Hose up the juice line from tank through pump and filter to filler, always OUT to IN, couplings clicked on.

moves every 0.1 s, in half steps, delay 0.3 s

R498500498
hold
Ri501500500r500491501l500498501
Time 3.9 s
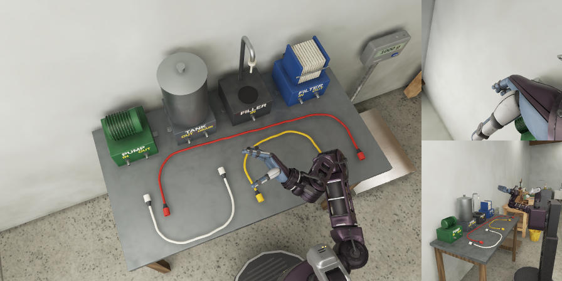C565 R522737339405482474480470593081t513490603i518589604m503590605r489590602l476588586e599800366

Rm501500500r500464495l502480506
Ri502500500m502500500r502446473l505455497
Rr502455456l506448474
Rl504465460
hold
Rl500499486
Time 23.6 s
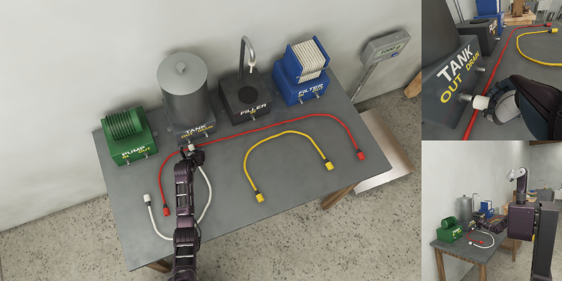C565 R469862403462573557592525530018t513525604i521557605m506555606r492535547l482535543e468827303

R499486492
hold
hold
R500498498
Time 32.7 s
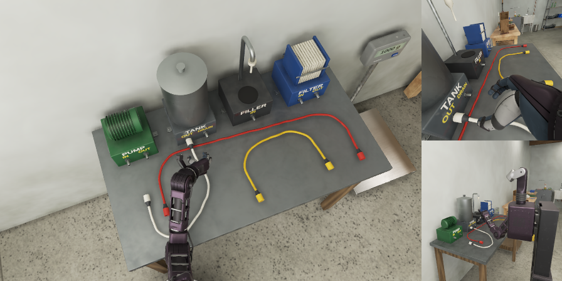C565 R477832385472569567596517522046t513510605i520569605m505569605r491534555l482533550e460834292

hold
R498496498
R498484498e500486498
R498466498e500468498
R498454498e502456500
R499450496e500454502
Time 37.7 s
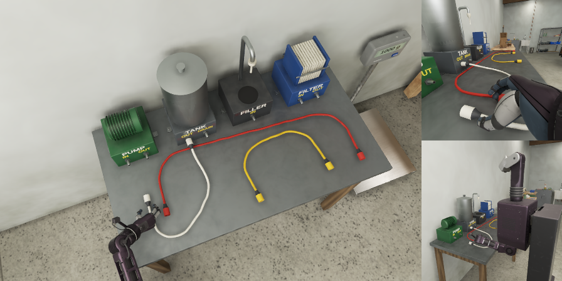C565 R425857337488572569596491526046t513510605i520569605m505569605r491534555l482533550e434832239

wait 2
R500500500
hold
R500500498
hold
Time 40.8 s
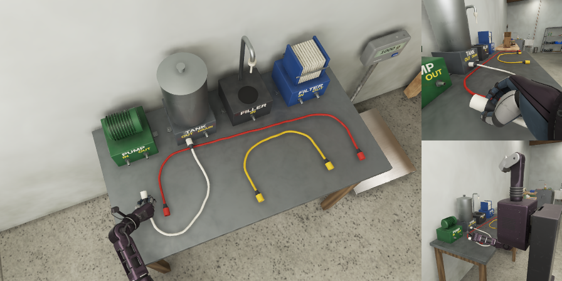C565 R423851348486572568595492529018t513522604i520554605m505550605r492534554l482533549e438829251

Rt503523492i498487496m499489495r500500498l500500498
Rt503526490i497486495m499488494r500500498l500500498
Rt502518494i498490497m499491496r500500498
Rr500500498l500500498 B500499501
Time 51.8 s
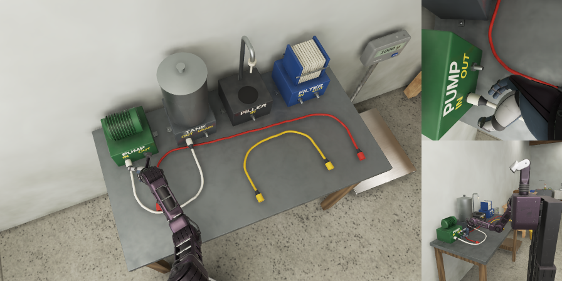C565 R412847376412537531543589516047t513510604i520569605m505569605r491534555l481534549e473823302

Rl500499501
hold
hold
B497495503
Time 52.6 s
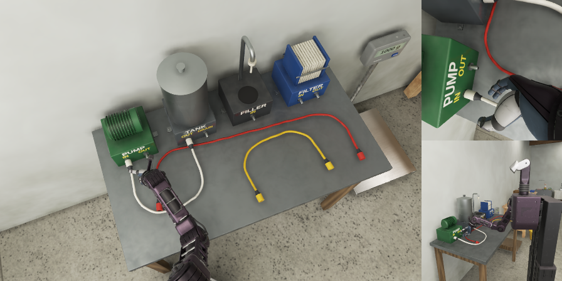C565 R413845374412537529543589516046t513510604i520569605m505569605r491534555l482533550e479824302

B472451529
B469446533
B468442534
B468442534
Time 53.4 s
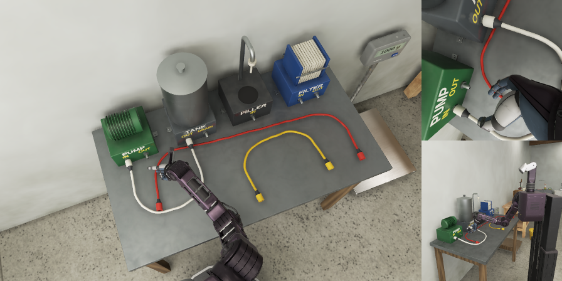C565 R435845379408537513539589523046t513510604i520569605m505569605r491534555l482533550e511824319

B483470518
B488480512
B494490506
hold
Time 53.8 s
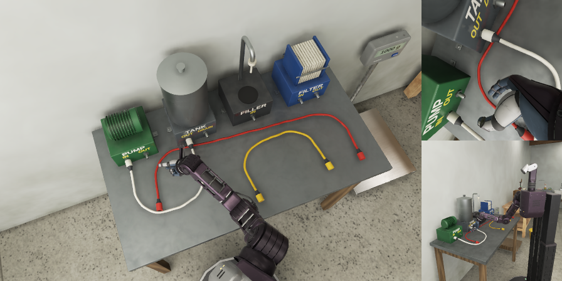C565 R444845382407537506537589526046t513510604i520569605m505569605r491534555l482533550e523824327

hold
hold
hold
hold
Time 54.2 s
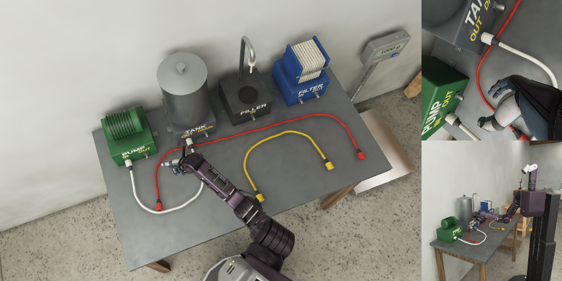C565 R443845381407537506537589526046t513510604i520569605m505569605r491534555l482533550e524824328

hold
hold
hold
R499498496502494500500
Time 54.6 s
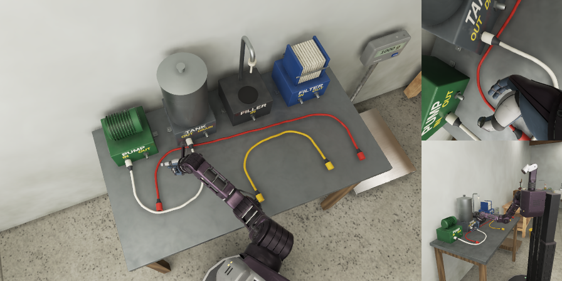C565 R444845382407537506537589526046t513510604i520569605m505569605r491534555l482533550e525824329

R499498496504486499500e515492519
R495498493506476499500e524484533
R492498488508468499500e527478540
R485498481513460498500e524472545
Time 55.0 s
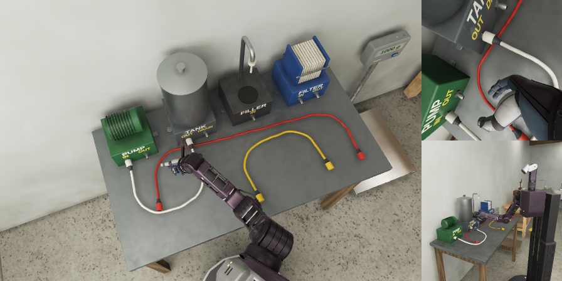C565 R444845381407537502536589529046t513510604i520569605m505569605r491534555l482533550e526823330

R478498474514452499500e520468548
R473498469514448501500e505472538
R472496466514448501500e492480523
R470498462516448501500e485486516
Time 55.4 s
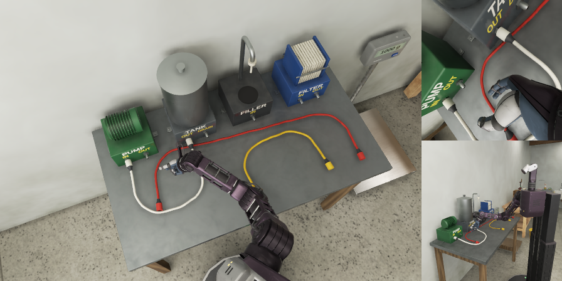C565 R441845377410539479527585545046t513510604i520569605m505569605r491534555l482533550e531818339

R471498460518448503500
R473498458517448505500
R475498457517448505500
R477498457519448508500
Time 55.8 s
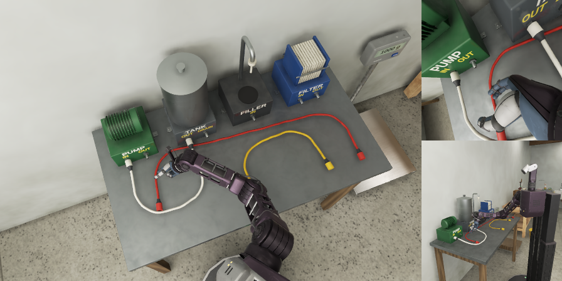C565 R434845368425542449502578562046t513510604i520569605m505569605r491534555l482533550e528814343

R481498458519448508500
R485500461519448510500
R486500463519450510500
R490502464520450512500
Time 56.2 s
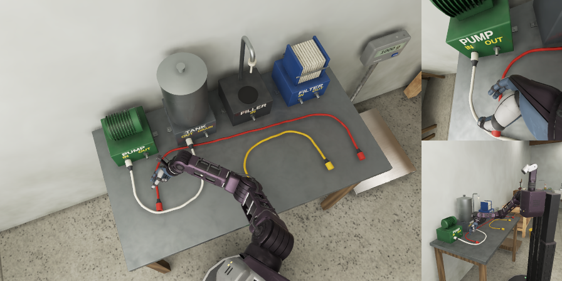C565 R431845359446547431473569568046t513510604i520569605m505569605r491534555l482533550e524812344

R492500466520450512500
R497502471520452514500
R499502473519452516500
R502504478521452516500
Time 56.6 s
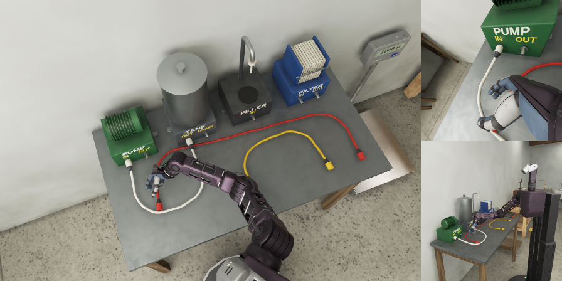C565 R429846352468554422444556561046t513510604i520569605m505569605r491534555l482533550e520811344

R503504482521452518500
R506506487521452518500
R506506491523454520500
R507506497523454520500
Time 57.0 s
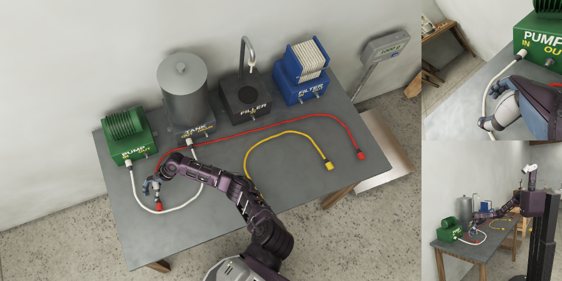C565 R431847348488563423420539545046t513510604i520569605m505569605r491534555l482533550e517810345

R508506501522456522500
R507506505524456525500
R509508508524458525500
R508508512526460527500
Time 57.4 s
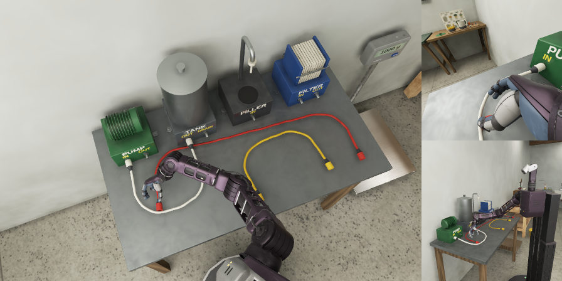C565 R432849348501574432404520520046t513510604i520569605m505569605r491534555l482533550e515809345

R508508514526462527500
R506508513522468522500
R504508513519474518500
R504510511516482515500
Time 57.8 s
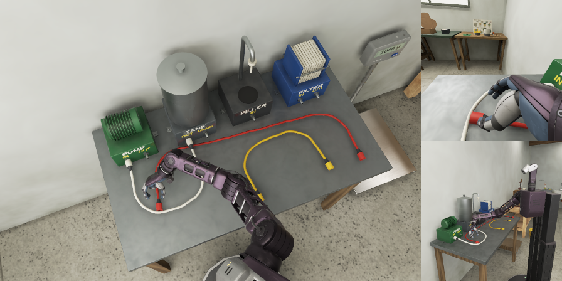C565 R434851351503584445400502497046t513510604i520569605m505569605r491534555l482533550e513808345

R503510507510488510500
R504508503
R502502500502498500500
R500500498
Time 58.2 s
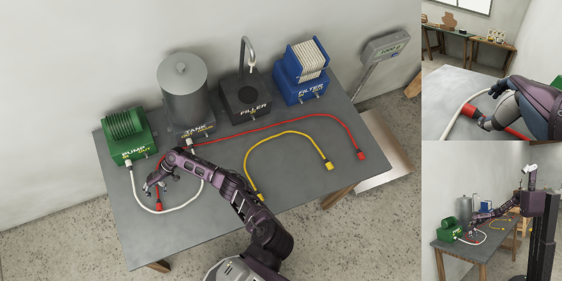C565 R434854354501589455402492483046t513510604i520569605m505569605r491534555l482533550e512807345

hold
R501500496t500504500i500496500m500496500
R500512490t500508500l501500499
R499526484t500504500l501500500
R500536478t500510499i500495500m500495499r500500499l500500499
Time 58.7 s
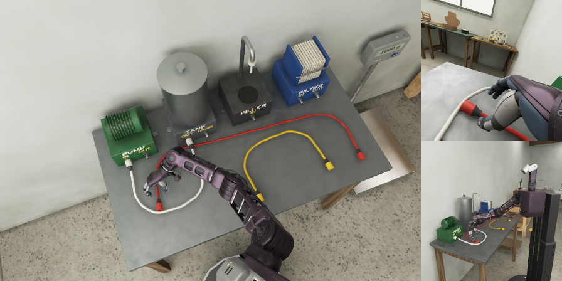C565 R435855354501590456402492482043t513511604i520567605m505567605r491534555l482533550e511807345

R501540474500500502500t500499500i500499500m500499500r500499500l500500501
R500538476t500498500
R499530482t500502501i500495500m500496501r500500501
R501524486i500495500
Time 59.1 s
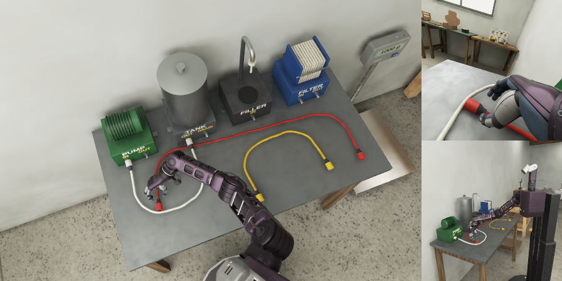C565 R434862350500589455402491482033t513518604i520563605m505563605r491534555l482533550e511810342

R502518488i500495500
R501510492t500505500i500495500m500494500l500500499
Rt500506500i500495500m500494500
Ri500499500m500494500
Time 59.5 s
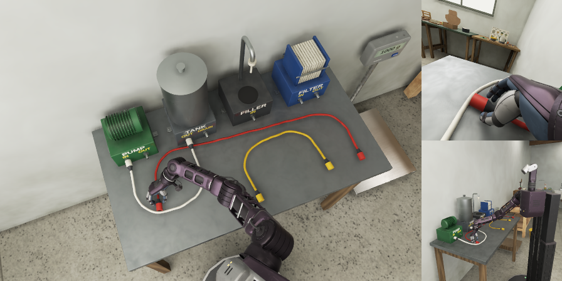C565 R434867348500589455402491482027t513520605i520559605m505560606r492534556l482533551e510811340

Rt500500499m500494500
Rm500494499
R501498496t500509498i499495499m500497499
R501486496t501521494i499490497m500494496r500500498l501501499
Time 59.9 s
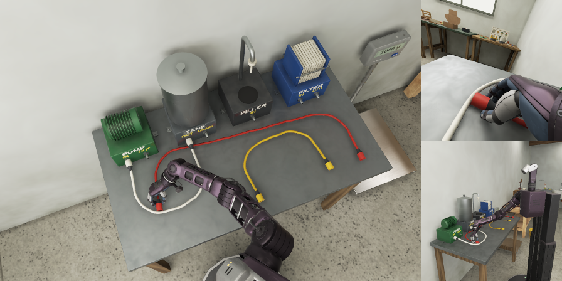C565 R434867348500589455402491482021t513522605i520558606m505553606r492534556l482533550e510811340

R500472498t503531489i498486496m500490495l501500498
R500452498t502523492i499488497m500491496r500500497
R500436498l500500498
R501434496r500500498l501500498
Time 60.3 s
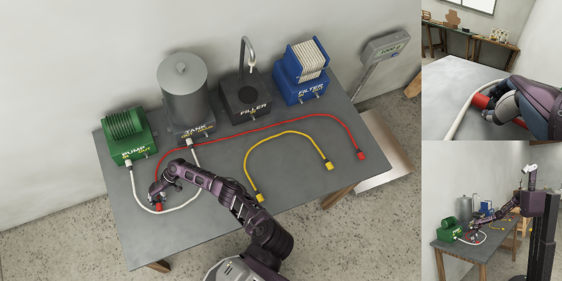C565 R434864348500590455402491482016t512525604i520557605m505552605r492534554l482533549e511812340

R501440496t503523491i498486496m499489495r500500498
R501454496t504526490i497484495m499487494r500500498l500500498
R500470498t505529487i497483494m499486493r500500498l500500498
R500486498r500500498
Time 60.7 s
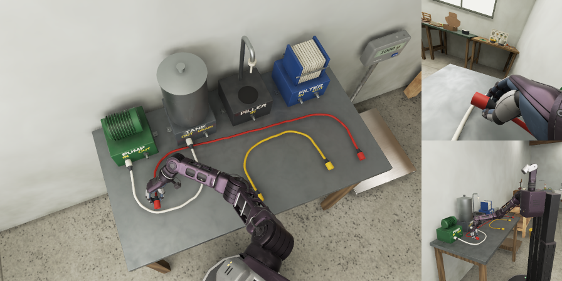C565 R435851347500590456402491482016t512526604i521557606m505552605r492534552l483533546e516810344

R500494498r500500498l500501498
Rm500488494r500500498
Rt503521492i499487496m500491496r500501498
Rm500492496l500501499
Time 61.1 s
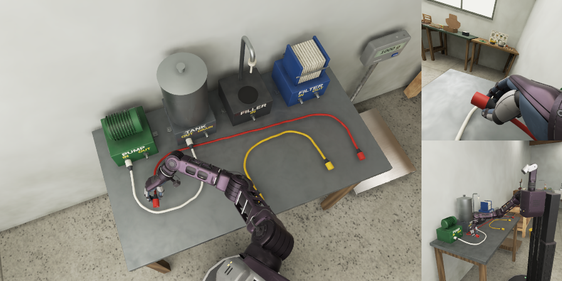C565 R435848347500589455402491482016t513526604i520557606m504551605r492533549l482534544e517809345

R500496498499504496500
R498492500496512491500i498487496r500501499
R498486500492520486500e506492509
R500484500489526484500
R502482502486534479500
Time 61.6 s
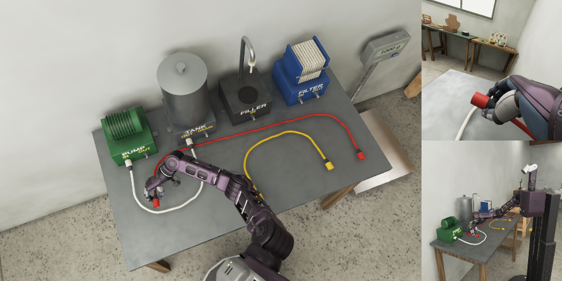C565 R434847348501589454401494485016t513525604i521557606m505552605r492534548l482535543e517809345

R499482504482540476500
R499482506480544474500t503521493r499501499
R499484508480546476500
R500486510482546476500
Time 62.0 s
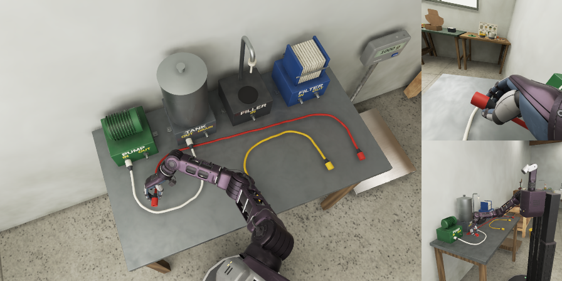C565 R434844348502583445401508509016t513525604i520557606m505552605r492535547l482535543e518808347

R500488510482548478500e513486517
R500492512481550480500e515484517
R501496514481548480500
R499496514481548482500
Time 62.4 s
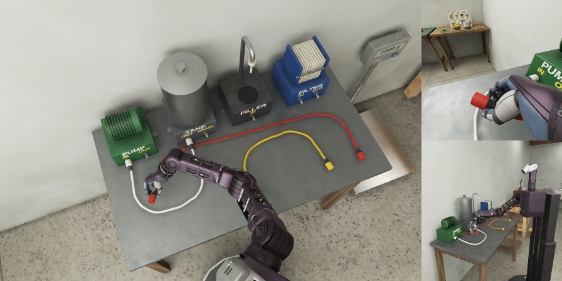C565 R434841350495575434412528538016t512525605i520557606m505552605r491536547l482535543e520807349

R499498516481550484500
R499502516482552485500
R501504516482552487500
R499504516482552489500
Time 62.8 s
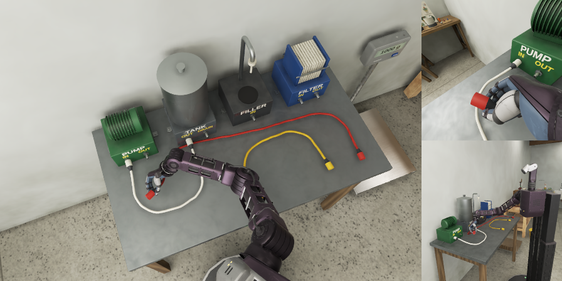C565 R433840353482568429431543558016t512525605i520557606m505552605r491536547l482535543e522806350

R499506518484552489500
R499508518484552489500
R498510520483552491500
R498512520485552495500
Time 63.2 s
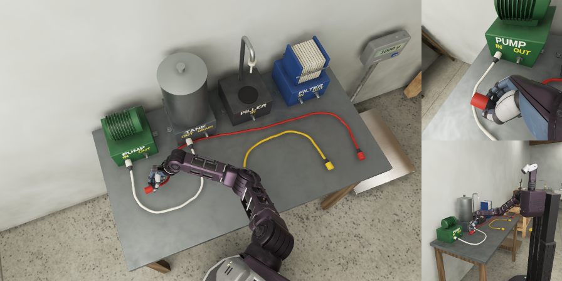C565 R432841358459560431464558573016t512525605i521557606m505552605r491536547l482535543e523808348

R498514520484554497500
R498514520484554497500t505521492i498486495
R496514520484554497500
R497518518484554499500
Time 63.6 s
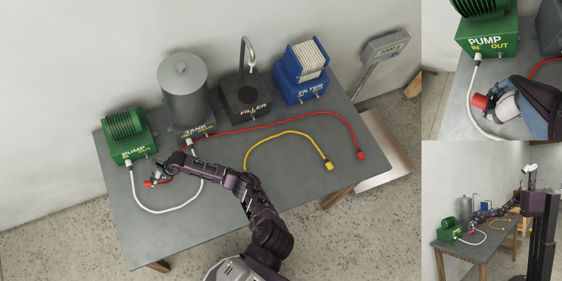C565 R431844363438555444495568573016t512525605i520557606m505552605r491536547l482535543e523810346

R496518520486554501500
R494518519485554503500
R494518519487554506500
R494520519487554506500e486516479
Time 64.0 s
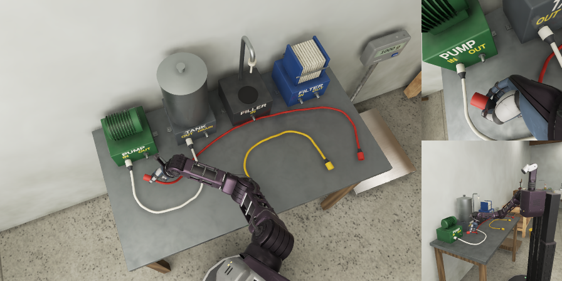C565 R430847368423551462519576563016t513525605i521556605m505552605r491536547l482535543e522814341

R494520519486554508500e482514476
R492518519486552510500e476516467
R493520517488548510500t502522492i498488497m500491496
R490524521490538508500t502525490i498487496m500490495
